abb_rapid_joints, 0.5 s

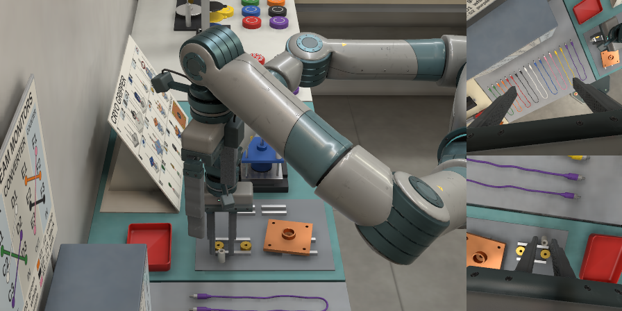R joints 94 -19 -103 64 -80 79 -29, 551 253 826, 0 0 -100, 94 34 0, 30. L joints 162 64 -134 87 -64 116 -163, 452 560 1212, 0 0 -100, 0 -100 0, 128. Torso joints 609. Base. Camera 105 1450 1979, 27 -77 -58, -94 -34 1
T_ROB_R: MoveAbsJ [94.3,-18.6,-103.0,63.9,-79.8,78.8,-29.1], vmax, fine, tool0;
T_ROB_R: g_MoveTo 29.5;
T_ROB_L: MoveAbsJ [162.4,64.3,-133.7,86.9,-64.5,115.6,-162.9], vmax, fine, tool0;
T_ROB_L: g_MoveTo 128.0;
Set_torso [609.2];
Set_base [0.0,0.0,0.0];

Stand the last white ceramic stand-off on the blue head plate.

T_ROB_R: MoveAbsJ [93.0,-18.8,-104.0,63.6,-80.7,77.8,-29.1], vmax, fine, tool0;
Set_base [0.0,-0.1,0.0];
